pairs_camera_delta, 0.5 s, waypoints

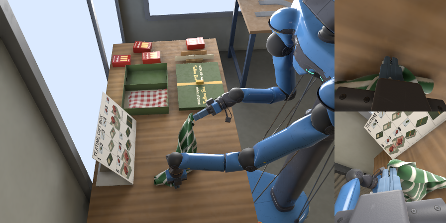R 142 28 1494, -87 48 7, -2 -18 98, 2. L 47 367 1517, 4 66 75, -98 18 -11, 3. Base. Camera 1397, -4 -66 -75

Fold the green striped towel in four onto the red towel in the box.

R: position x=-33 y=-25 z=-17 rotation rx=+2.0 ry=-0.8 rz=-1.4 grip=-2 | L: position x=-43 y=-39 z=-81 rotation rx=-0.6 ry=-0.3 rz=+1.0 grip=-3 | base forward=+0 left=+0 turn_left=+0.0
